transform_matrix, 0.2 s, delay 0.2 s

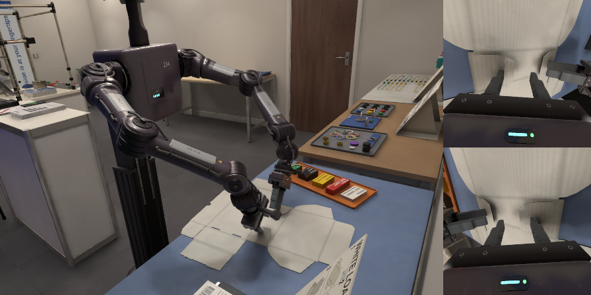R 565 -57 39, 0 57 -82, -1 -82 -57, 50. L 565 55 39, 0 -58 -82, -1 -82 58, 51. Base. Camera 930 -828 675, -51 77 -38, 85 53 -7
right matrix: 1.000 -0.005 0.003 0.565 -0.006 -0.821 0.571 -0.057 0.000 -0.571 -0.821 0.039; gripper: 0.050
left matrix: 1.000 -0.008 0.002 0.565 -0.006 -0.818 -0.576 0.055 0.007 0.575 -0.818 0.039; gripper: 0.051
base: 0.000 0.000 0.000

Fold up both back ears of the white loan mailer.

right matrix: 1.000 -0.006 0.000 0.565 -0.005 -0.865 0.501 -0.071 -0.003 -0.501 -0.865 0.063
left matrix: 1.000 -0.007 -0.002 0.566 -0.007 -0.864 -0.503 0.069 0.001 0.503 -0.864 0.064
